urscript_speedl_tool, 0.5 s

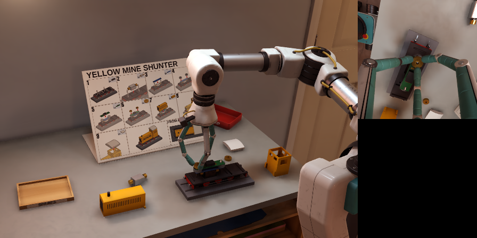R 100 783 1154, 0 100 0, -29 0 96, 19, tips 0 -16 199, 14 8 199, -13 8 199. Camera 878, 3 48 88, 100 -5 0

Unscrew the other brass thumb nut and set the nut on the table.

speedl(in_tool([0.001, -0.001, -0.001, 0.00, 0.00, -1.94]), a=5)
rq_move(249)
set_thumb([0.000, 0.000, 0.000])
set_index([0.000, 0.000, 0.000])
set_middle([0.000, 0.000, 0.000])
